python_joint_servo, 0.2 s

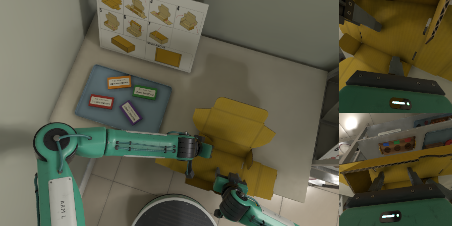R joints 41 26 -74 118 21 -96 77, 485 -52 838, 45 0 -89, 0 100 0, 68. L joints 82 35 -113 105 69 -38 79, 556 57 850, 20 -44 -88, 5 90 -44, 0. Torso joints 681. Base. Camera 443 180 1798, 21 6 -98, 30 -95 1
right.servo_j([0.713, 0.460, -1.289, 2.054, 0.360, -1.668, 1.340])
right.gripper.move(0.068)
left.servo_j([1.438, 0.618, -1.965, 1.841, 1.196, -0.657, 1.375])
left.gripper.move(0.000)
torso.move(0.681)
base.move(0.000, 0.000, 0.000)

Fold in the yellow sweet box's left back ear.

right.servo_j([0.703, 0.463, -1.296, 2.033, 0.370, -1.648, 1.332])
left.servo_j([1.469, 0.661, -1.958, 1.881, 1.229, -0.674, 1.350])
torso.move(0.680)
